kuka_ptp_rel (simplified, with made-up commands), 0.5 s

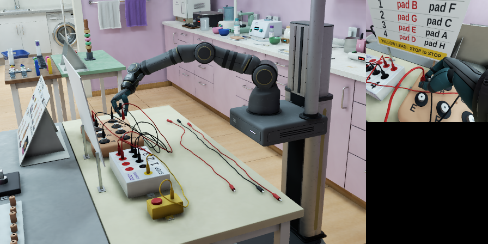R joints 34 63 9 48 48 60 -41, 639 -148 915, -1 63 -78, 100 2 0, 1, tips 13 29 104, 13 48 106, 6 38 53. Torso joints 521. Base. Camera 974 1468 1456, -33 -88 -34, -93 36 -4

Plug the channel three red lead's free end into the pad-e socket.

PTP_REL {A1 0.28, A2 2.53, A3 0.57, A4 -0.33, A5 0.23, A6 -1.32, A7 -1.97}
GRIP(0.0)
SET_thumb({thumb_x -1.0, thumb_y -4.0, thumb_z 2.0})
SET_index({index_x -1.0, index_y 5.1, index_z 2.0})
SET_middle({middle_x 0.0, middle_y 0.0, middle_z 2.3})
